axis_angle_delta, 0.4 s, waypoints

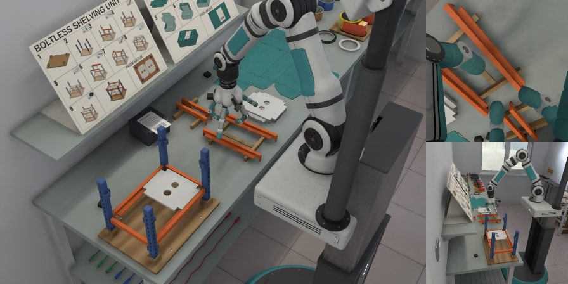R 469 -129 175, -10 3 -99, 99 -3 -10, 50, tips 0 -33 134, 113 -37 129, 19 27 134, -19 27 134, -113 -36 129. Base. Camera -273 1051 1417, 41 -59 -70, -82 -57 1

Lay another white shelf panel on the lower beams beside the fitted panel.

position: -0.2 -13.4 -5.7; rotation: -0.62 -0.24 0.75 1.4; gripper: 5.0; thumb: 0.0 0.0 0.0; index: 0.0 0.0 0.0; middle: 0.0 0.0 0.0; ring: 0.0 0.0 0.0; little: 0.0 0.0 0.0
base: 0.0 0.0 0.0
